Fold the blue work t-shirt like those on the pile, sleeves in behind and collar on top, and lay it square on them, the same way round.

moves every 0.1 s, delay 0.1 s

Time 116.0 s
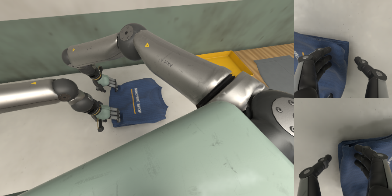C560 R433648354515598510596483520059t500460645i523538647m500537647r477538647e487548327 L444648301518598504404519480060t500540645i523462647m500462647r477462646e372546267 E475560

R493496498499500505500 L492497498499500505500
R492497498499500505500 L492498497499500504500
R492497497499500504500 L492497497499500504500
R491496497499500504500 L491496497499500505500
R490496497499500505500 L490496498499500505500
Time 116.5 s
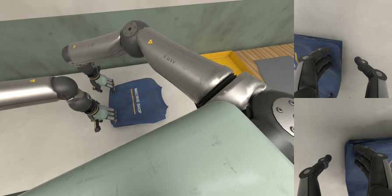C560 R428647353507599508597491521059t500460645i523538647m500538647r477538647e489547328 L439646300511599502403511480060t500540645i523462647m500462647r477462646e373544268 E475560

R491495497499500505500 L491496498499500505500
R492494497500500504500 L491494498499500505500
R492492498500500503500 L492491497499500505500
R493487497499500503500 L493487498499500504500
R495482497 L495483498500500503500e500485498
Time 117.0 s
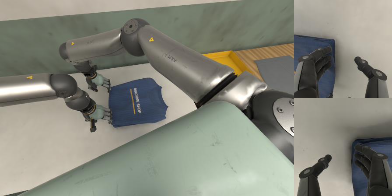C560 R422643351500600507598498521060t500460645i523538647m500538646r477538647e489546329 L433643299502600500402502480060t500540645i523462647m500462647r477462646e374540268 E475560

R498478498500500501500 L497478498e500482496
R499476498 L498476498
R501483499 L500484499
hold
hold
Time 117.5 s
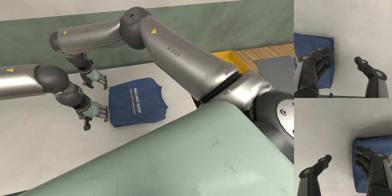C560 R420634351499600507598500521060t500460645i523538647m500538646r477538647e490540329 L431634299500600501402500480060t500540645i523462647m500462647r477462646e373532266 E475560

hold
hold
hold
L502498499
R503499500 L503498500
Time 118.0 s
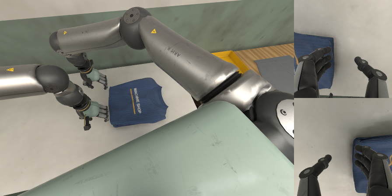C560 R421634351499600507598500521060t500460645i523538647m500538646r477538647e490540329 L431634299500600500402500480060t500540645i523462647m500462647r477462646e373532266 E475560

hold
hold
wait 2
Rt500504502i500498501m500499501r500498501
Rt500522504i500492505m500492504r500492505
R502499499t500545502i500481508m500482508r500482508
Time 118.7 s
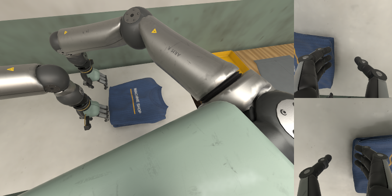C560 R421634351499600507598500521057t500462646i523537647m500537647r477537647e490540329 L432634299500600500402500480060t500540645i523462647m500462647r477462646e374532267 E475560

Rt500562492i500475507m500476508r500476507
Rt500562481i500480504
Rr500487501
Rt500527485i500495500m500492500
Rt500519487i500494499m500488499r500495500
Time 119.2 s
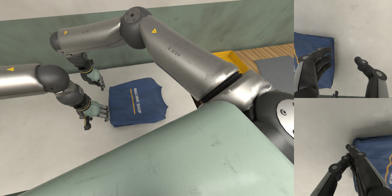C560 R421634351499600507598500521000t500519644i523514656m500530658r477514656e490540329 L432634299500600500402500480060t500540645i523462647m500462647r477462646e374532267 E475560

Rt500515489m500487500r500495500
R505498500500500501500t500512490m500487500
R510495502499500503500t500512489
R514493504498500504500t500513488m500488500
R517492505498500505500
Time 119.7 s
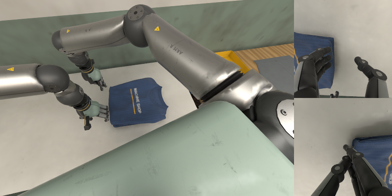C560 R423633352497600507598501521000t500520643i523510655m500533658r477510656e494539332 L432634299500600500402500480060t500540645i523462647m500462647r477462646e374532267 E475560

R519491505498500505500t500515486
R519490505498500505500t500517484m500492500
R520490506497500505500t500518482
R521490506497500506500t500513487m500492500
R523491507497500506500t500514486
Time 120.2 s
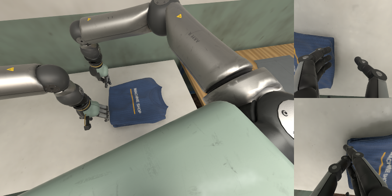C560 R433628355487599502597512520000t500521641i523509655m500534658r477509656e514536344 L432634299500600500402500480060t500540645i523462647m500462647r477462646e374532267 E475560

R523491508497499506500t500512488
R524492508497499507500m500492500
R525493508497500507500t500512489
R526495509497500507500
R526497509496500507500t500511490m500493500
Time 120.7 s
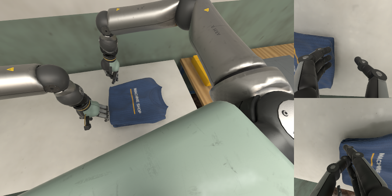C560 R444624359475597497595525520000t500520640i523509655m500534658r477509656e536537350 L432634299500600500402500480060t500540645i523462647m500462647r477462646e373532266 E475560

R526498509497500508500
R527499511498500509500
R529499511498500510500m500494500
R529500511497500510500t500510491m500494499
R529500511498500510500m500494499
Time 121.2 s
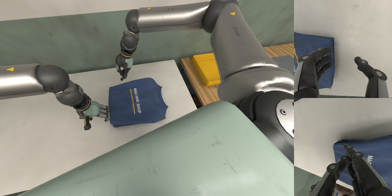C560 R459624365459591492589541518000t500520640i523509655m500534658r477509656e560542350 L431634299500600500402500480060t500540645i523462647m500462647r477462646e373532266 E475560

R529500512498499510500m500493499
R529499512498499510500m500492498
R529499512498500511500t500512491
R529500512498500511500t500512491m500495498
R529500513498500510500t500511491m500492498e528505488
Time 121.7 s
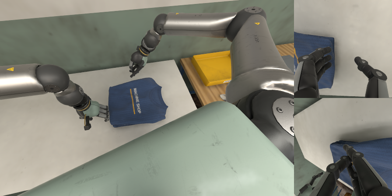C560 R472624371444582489581557517000t500521639i523509655m500531657r477509656e578546345 L431634299500600500402500480060t500540645i523462647m500462647r477462646e373532266 E475560

R528500512498500510500t500508493m500489499
R527500512498500511500t500509492
R527501512498500510500t500510490m500490499
R526500512498500510500t500507493m500490500
R524500511498500510500t500508493
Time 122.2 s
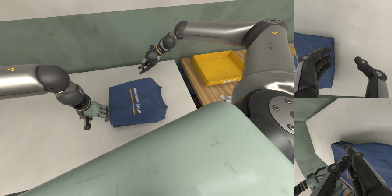C560 R487625379430570486568572514000t500524637i523509655m500532656r477509656e592550338 L431634299500600500402500480060t500540645i523462647m500462647r477462646e373532266 E475560

R523501511498500510500t500508492
R523503511498500510500t500507493
R521505510498500510500t500509492
R521508510498500510500t500507493m500488499
R520509510498500509500t500509492m500490499
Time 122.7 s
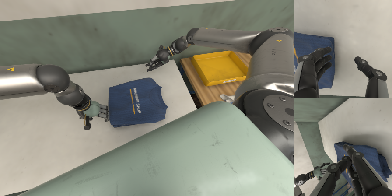C560 R501626386417553483552585511000t500523637i523509655m500533657r477509656e598556334 L431634299500600500402500480060t500540645i523462647m500462647r477462646e373532266 E475560

R519511510498500509500t500507494
R517513509498500509500t500508493m500489499
R516514508498500508500t500507494m500490499
R516514508499500508500t500509492
R514513508499500508500m500490500
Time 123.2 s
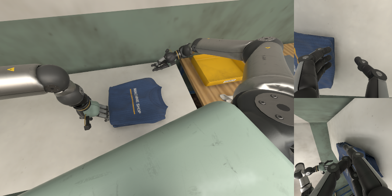C560 R510632391410539481538592508000t500523637i523509655m500532656r477509656e597562334 L431634299500600500402500480060t500540645i523462647m500462647r477462646e373532266 E475560

R514514507499500507500t500507493
R512513507499500507500
R512513506499501506500t500509492m500488499
R510511505499501506500t500509492m500489499
R509510505499500505500t500507494m500490499
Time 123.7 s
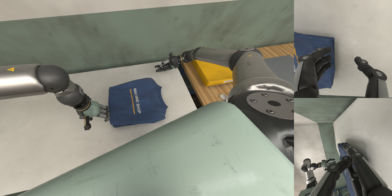C560 R518640396405525481525597505000t500523637i523509655m500532657r477509656e589575335 L431634299500600500402500480060t500540645i523462647m500462647r477462646e373532266 E475560

R506507503499500504500t500509492
hold
R500500498t500508494m500488499
Rt500508493m500489499
Rt500509493m500490499
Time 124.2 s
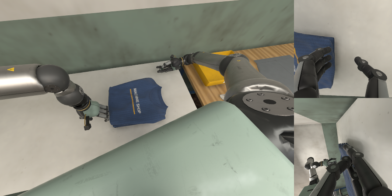C560 R520643398404521480520598504000t500524637i523509655m500532656r477509656e585579335 L431634299500600500402500480060t500540645i523462647m500462647r477462646e373532266 E475560

Rt500508493
Rt500508493
R498498499t500507494m500490500
R497498498t500508492
R498498498
Rt500510490m500487499
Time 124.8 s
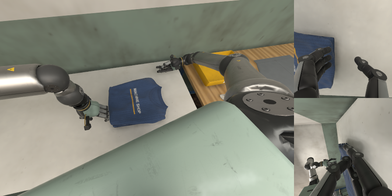C560 R519643398404521481520598504000t500524636i523509655m500533657r477509656e585579335 L431634299500600500402500480060t500540645i523462647m500462647r477462646e373532266 E475560

Rt500507494m500489500
Rt500505497m500486499
Rt500481511m500485499
Rt500472513m500484499
Rt500472513m500485499
Rt500470510
Rt500470508m500495500
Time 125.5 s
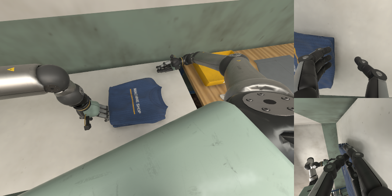C560 R519643398404521481520598504001t500500649i523509655m500519656r477509656e585579335 L431634299500600500402500480060t500540645i523462647m500462647r477462646e373532266 E475560

Rt500471505m500497500
Rt500474502
Rt500478500m500498500
Rt500479498
Rt500479497
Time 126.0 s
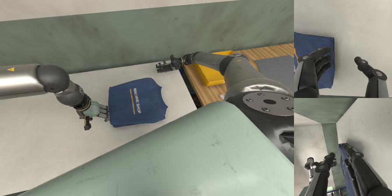C560 R519643398404521481520598504031t500466655i523509655m500515656r477509656e585579335 L431634299500600500402500480060t500540645i523462647m500462647r477462646e373532266 E475560

Rt500480496m500499500
Rt500481495m500499500
Rt500481494m500499500e501503501
R498502498t500481494
R496507497500500499500t500485495
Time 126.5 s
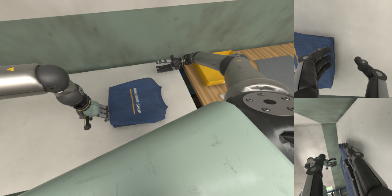C560 R519642398404521481520598504060t500436650i523509655m500514656r477509656e586578335 L431633299500600500402500480060t500540645i523462647m500462647r477462646e373531266 E475560

R494511496501500498500t500491496
R493514496501500497500
R491514496501500497500
R489514495501500497500t500498499
R486514494500500497500t500497499
